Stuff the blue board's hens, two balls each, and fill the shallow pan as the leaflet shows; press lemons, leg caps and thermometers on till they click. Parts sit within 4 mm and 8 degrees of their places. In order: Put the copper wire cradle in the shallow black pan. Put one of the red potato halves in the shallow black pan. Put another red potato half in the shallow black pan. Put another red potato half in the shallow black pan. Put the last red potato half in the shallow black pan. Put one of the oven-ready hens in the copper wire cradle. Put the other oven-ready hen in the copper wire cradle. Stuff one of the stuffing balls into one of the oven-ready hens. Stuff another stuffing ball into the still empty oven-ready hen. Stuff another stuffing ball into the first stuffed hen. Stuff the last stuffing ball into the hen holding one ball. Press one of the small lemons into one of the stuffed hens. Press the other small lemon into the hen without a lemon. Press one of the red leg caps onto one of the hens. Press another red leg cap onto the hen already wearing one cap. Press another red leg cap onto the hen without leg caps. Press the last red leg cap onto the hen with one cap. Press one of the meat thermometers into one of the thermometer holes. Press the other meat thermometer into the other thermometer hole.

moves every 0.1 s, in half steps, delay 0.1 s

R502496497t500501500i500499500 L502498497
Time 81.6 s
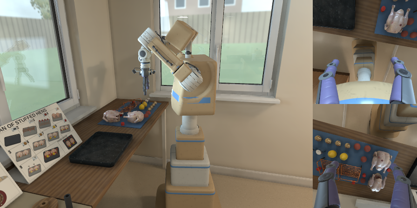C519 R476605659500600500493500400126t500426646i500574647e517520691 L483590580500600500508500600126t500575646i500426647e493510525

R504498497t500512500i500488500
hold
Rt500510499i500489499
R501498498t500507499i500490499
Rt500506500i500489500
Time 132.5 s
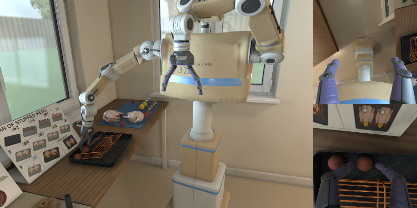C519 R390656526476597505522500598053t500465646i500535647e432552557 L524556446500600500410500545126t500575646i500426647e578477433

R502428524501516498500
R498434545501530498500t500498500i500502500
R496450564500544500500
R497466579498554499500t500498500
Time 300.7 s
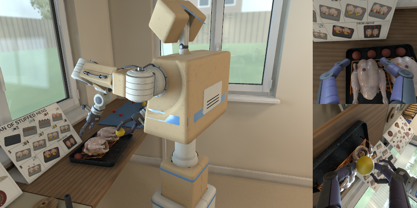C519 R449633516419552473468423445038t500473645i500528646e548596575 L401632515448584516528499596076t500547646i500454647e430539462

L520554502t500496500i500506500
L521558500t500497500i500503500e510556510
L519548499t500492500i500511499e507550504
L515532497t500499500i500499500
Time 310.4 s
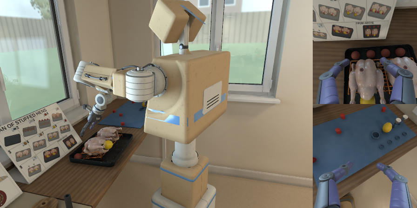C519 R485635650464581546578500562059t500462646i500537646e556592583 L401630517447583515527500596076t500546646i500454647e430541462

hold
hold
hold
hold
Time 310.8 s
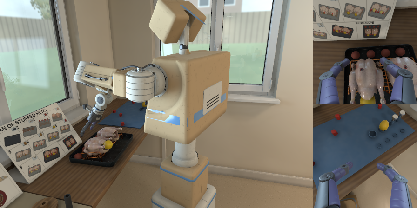C519 R485634651465582546579500561059t500462646i500537646e556591583 L401630517447583515527500596076t500546646i500454647e430541462

L500500496
hold
hold
hold
B501498501
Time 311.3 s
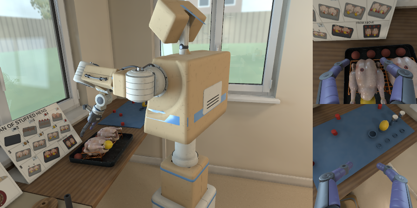C519 R485634651465582546579500561059t500462646i500537646e556591583 L401631517447583515527500596076t500546646i500454647e430541462

B504490504
B508479507
B512469511
B516459514
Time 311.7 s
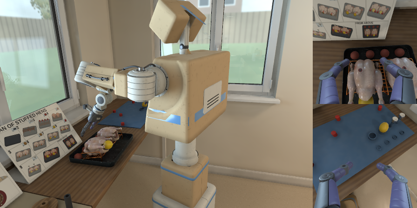C519 R484634656464581546579500562059t500462646i500537646e556591592 L401631520447583515525499597076t500546646i500454647e433541469

L503496502 B520451517
B522445519
B523442519
B524440520
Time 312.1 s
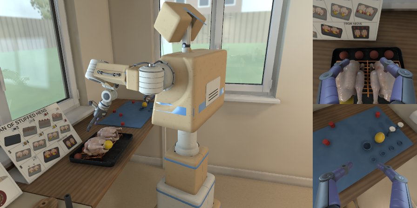C519 R480634677462582543575500566059t500462646i500537646e555591618 L405631537446583511520500598076t500546646i500454647e439541488

B524442520
B523444520
B520449518
B517458514
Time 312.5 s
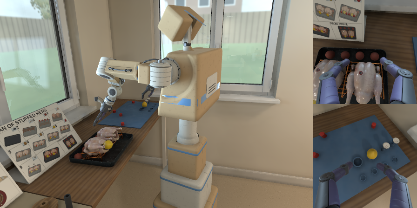C519 R473635700459582541571500571059t500462646i500537646e552591644 L407630556445583508514500599076t500546646i500454647e444541507

B514466511
B509475509
B505486505
hold
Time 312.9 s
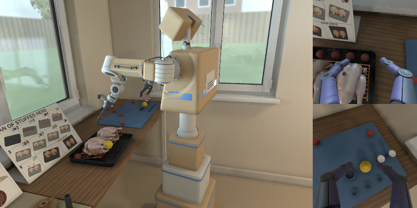C519 R470635712458582540568500573059t500462646i500537646e551592656 L408630566445583506511500599076t500546646i500454647e446541516

hold
hold
hold
hold
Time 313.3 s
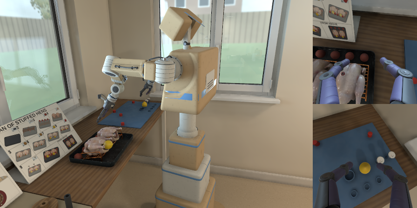C519 R470634712458582540569500573059t500462646i500537646e550591657 L408630565445583506511500599076t500546646i500454647e446541517

hold
hold
hold
R502514497
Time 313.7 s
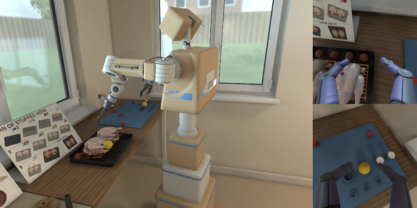C519 R470634712458582540569500573059t500462646i500537646e551591656 L408630566445583506511500599076t500546646i500454647e446541517

R504536497
R504556497
R503566495
R503562495500500500500
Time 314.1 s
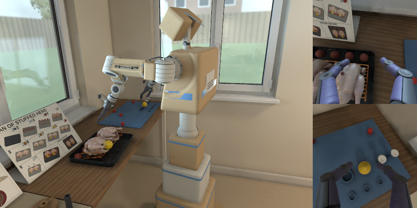C519 R470644712458582539569500573059t500462646i500537646e552593655 L408630566445583506511500599076t500546646i500454647e446541517

R503552495
R503540495
R502526497
R502512497
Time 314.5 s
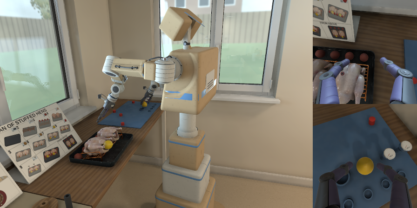C519 R470656712458582539568500573059t500462646i500537646e550594654 L408630566445583506511500599076t500546646i500454647e446541517

hold
hold
Rt500506500i500494500
Rt500512500i500488500
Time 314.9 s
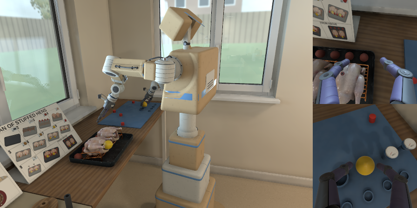C519 R470657712458582539568500573057t500463646i500536646e550594654 L408630566445583506511500599076t500546646i500454647e446541517

Rt500512500i500488500
Rt500503499i500495499
Rt500512496i500481494
Rt500522492i500466487
Rt500527490i500461483
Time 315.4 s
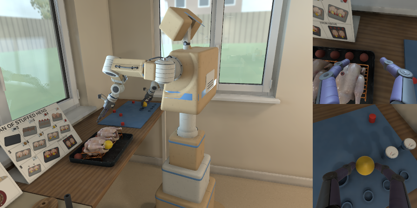C519 R470657712458582539568500573042t500471645i500529646e550594654 L408630566445583506511500599076t500546646i500454647e446541517

hold
Rt500528489i500461483
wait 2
R502474497 L512498511500506500500
R503452495 L524496527500512500500
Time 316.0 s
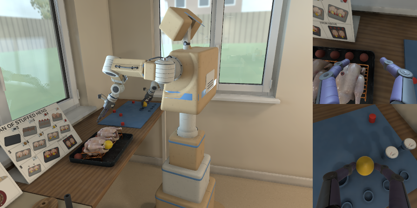C519 R470657712458582539568500573038t500472645i500527646e551594654 L408630566445583507511500599076t500546646i500454647e446541518

R502434488504496500500e513496510 L532496541500518500500
R501426473510488499500e520500509 L535496547502522501500
R499444440522474498500e539514499 L532498541502518501500
R498468409533460498500 L523498529500514500500
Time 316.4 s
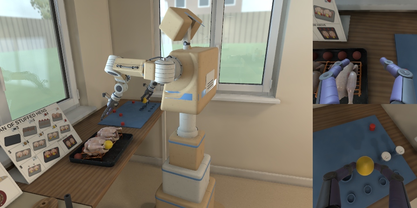C519 R470643708456579542564495577038t500473645i500528646e558596655 L415630576446583514525500597076t500546646i500454647e449541522

R498486393539452499500 L512498511
R496492388542448498500
R496494388540448497500
R498494389539450499500
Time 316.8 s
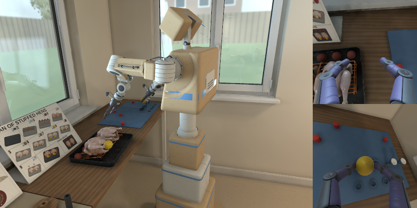C519 R469640686441567545533469589038t500473645i500527646e572597655 L417630579447583516529500596076t500546646i500454647e450541523

R500494390539450499500
R500494393539450499500
R499494392541450500500e501500498
R498494396541452500500
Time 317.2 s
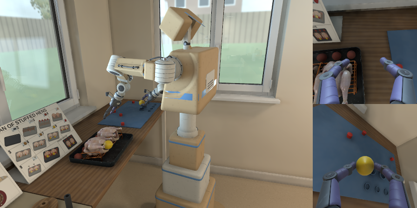C519 R468639662426556538499443582038t500473645i500527646e576596656 L417630579447583516529500596076t500546646i500454647e450541523

R497492395542450498500
R496490392542450498500
R496490392541450500500
R498490393541450500500
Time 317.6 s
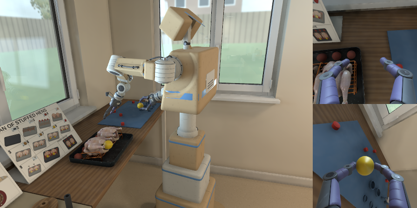C519 R467637639415547524472421555038t500472645i500527646e575599653 L417630579447583516529500596076t500546646i500454647e450541523

R498490393541450500500e480508491
R496490397539452499500
R496490397540450497500
R495490394540450497500
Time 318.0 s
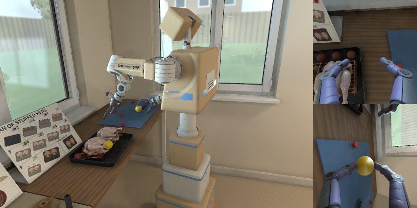C519 R466636616410543505458411515038t500472645i500527646e570601650 L417630579447583516529500596076t500546646i500454647e450541523

R497490395539452499500
R496490397539452499500e453500494
R497490398540452497500e443494496
R496490404538454498500
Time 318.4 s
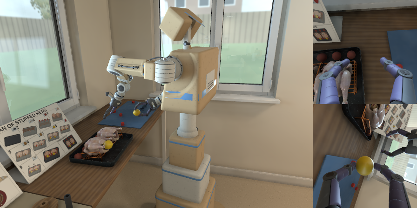C519 R464634593412546485459413472038t500472645i500527646e560602648 L417630579447583516529500596076t500546646i500454647e450541523

R498492426529464498500
R499494449519476499500
R501496473508488498500
R503496490503496499500 L503496499
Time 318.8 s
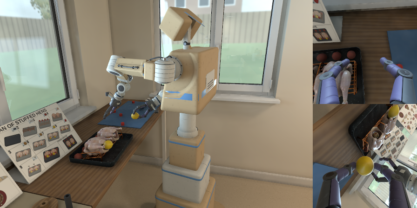C519 R464633578417550475468421447038t500472645i500527646e553602646 L417630579447583516529500596076t500546646i500454647e450541523

hold
hold
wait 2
R501498498
R501500498
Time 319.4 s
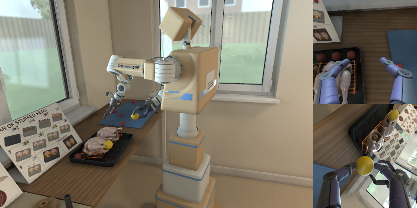C519 R464633578418551474469422446038t500472645i500527646e553602646 L417630579447583516529500596076t500546646i500454647e450541523

hold
hold
hold
B499504500
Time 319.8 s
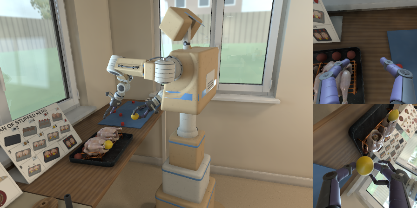C519 R464634578418551474469422446038t500472645i500527646e553602646 L417630579447583516529500596076t500546646i500454647e450541523

B497515500
B494529499
B492541499
B491548499
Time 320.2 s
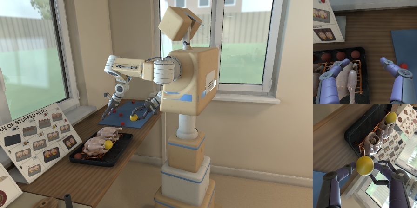C519 R461634567418550474469421447038t500472645i500527646e550602633 L414630568447583516529500596076t500546646i500454647e446541511

B491546500
B493538500
B495527500
hold
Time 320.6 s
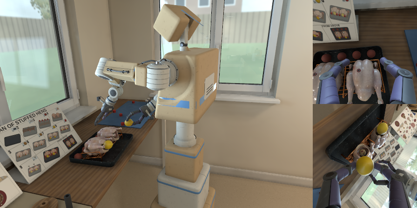C519 R456634550418551475468422446038t500472645i500527646e546602618 L409630551447583517530499596076t500546646i500454647e442541496

L504496505
hold
hold
hold
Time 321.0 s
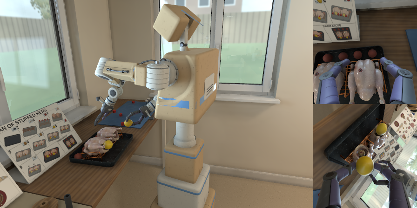C519 R456634550418551475468422447038t500472645i500527646e545602618 L409630552447583516529500596076t500546646i500454647e442541496

hold
hold
hold
L506516497
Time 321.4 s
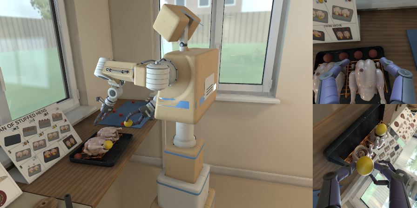C519 R456634550418551475468422446038t500472645i500527646e545602618 L409630552447583516529500596076t500546646i500454647e442541496

L513538493t500501500i500501500
L517552491t500497500i500507500
L518556489i500503500
L518546492t500493499i500511499
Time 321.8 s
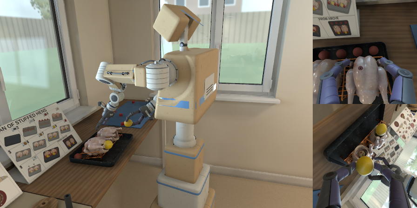C519 R456634550418551475468422446038t500472645i500527646e545602618 L412641550447583516529500596070t500544646i500458647e443548497

L515532494t500499500i500499500
L509516496i500498500
L505506496500500500500
Li500498500
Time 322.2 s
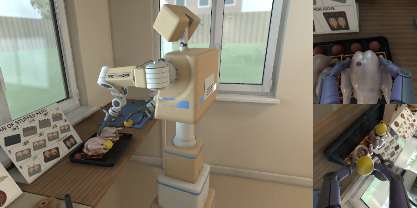C519 R456634550418551475468422447038t500472645i500527646e545602618 L414645550447583516529500596069t500544646i500458646e444552497

Lt500495500i500507500
Lt500482497i500526495
Lt500470493i500543487
Lt500465490i500547483
Lt500464490i500547483
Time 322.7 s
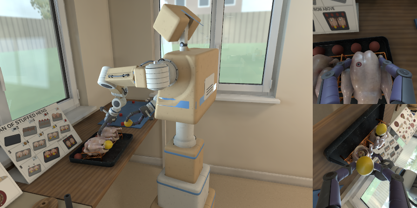C519 R456634550418551475468422446038t500472645i500527646e545602618 L414646550447583517529500596062t500541646i500462646e444552497

L505500496t500465490i500547482
hold
hold
R495510488t500529489i500458479
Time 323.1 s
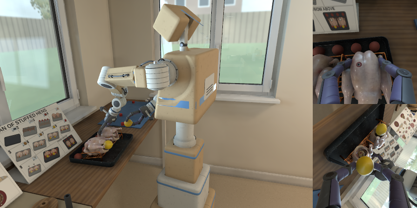C519 R456634550418551475468422447038t500472645i500527646e545602618 L414645550447583517529499596061t500540645i500462646e444552497

R488526480500498500500i500457479
R483542470500496500500
R477548467500494500500
R471542474
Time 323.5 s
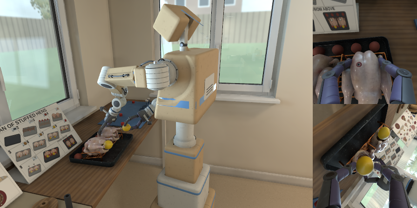C519 R452642545418550472470421446038t500473645i500527646e542604612 L414645550447583517529499596061t500540645i500462646e444552497

R465532485498498499500
R465518497498498499500
R470508504
R476504505
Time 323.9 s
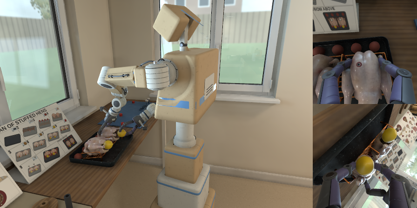C519 R444648543419550471470421446039t500472645i500528646e538604608 L414645550447583517529499596061t500540645i500462646e444552497

R479502504
R485500503
R490498501 L506500497
R491498504 L509500496
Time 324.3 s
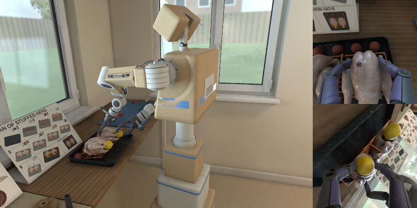C519 R441648544419551470471421446040t500472645i500528646e536604607 L414645550447583517529499596061t500540645i500462646e444552497

R488500505 L512500495
R485500506 L515498494
R483500506 L517498494
R484500507t500531487
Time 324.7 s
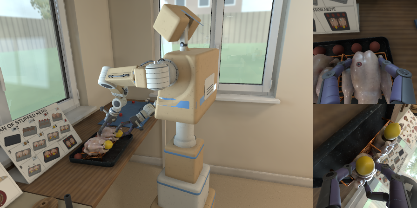C519 R440648544419551470471421446040t500472645i500529646e535603607 L414645550446583516528500596061t500540645i500463646e444552497

hold
R490498506 L514500496
R495498504 L508500498
R499498502 L506500497
R502496501e495496502 L504500497
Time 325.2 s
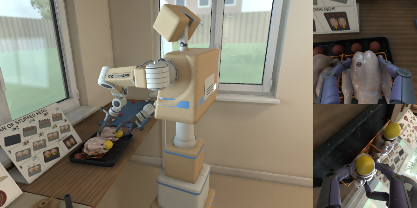C519 R440648544419551470471421446040t500472645i500529646e536604607 L413645550446583516529500596061t500540645i500463646e444552497

hold
R502498501 L504500497
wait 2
Rt500511497i500482495
Rt500499500i500499500
Rt500501500i500499500
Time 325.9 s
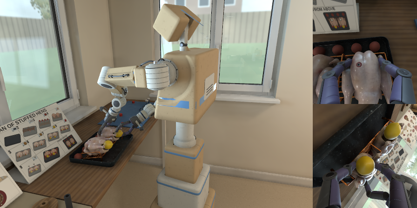C519 R441648544419550471471421446044t500470645i500531646e535603607 L413645550447583516529500596061t500540645i500462646e444552497

R501498498t500501500
Ri500496499
R504496497t500501500
R505496498i500496500
R508496498t500502500
R512496495
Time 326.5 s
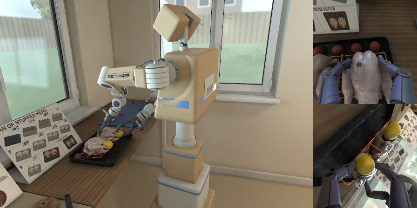C519 R441648544419551471470421446045t500470646i500531646e536603608 L413645550447583516529499596061t500540645i500462646e444552497

R515496494
R514496496
R508496498i500496499
Rt500502500
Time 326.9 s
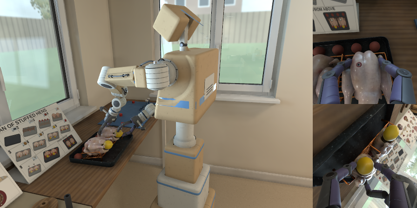C519 R443648544419551471470421446041t500472646i500530647e537604608 L413645550447583516529500596061t500540645i500462646e444552497

Rt500498500i500500501
Ri500501500
Rt500492500i500507500 Lt500482497i500526494
Ri500508500 Lt500501500i500501500
Ri500505500 Lt500502500i500498500
